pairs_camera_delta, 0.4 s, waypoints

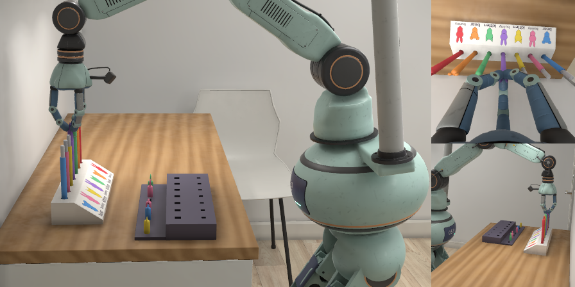R -338 -43 1595, -4 97 26, -39 22 -89, 1, tips 0 -7 146, 7 3 146, -9 6 147. Base. Camera 558, 2 -97 -26

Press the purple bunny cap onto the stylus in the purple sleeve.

position x=+1 y=-3 z=-1 rotation rx=+0.1 ry=+0.1 rz=-0.5 grip=+26 thumb thumb_x=+0 thumb_y=-18 thumb_z=+0 index index_x=+14 index_y=+9 index_z=+0 middle middle_x=-12 middle_y=+6 middle_z=+0
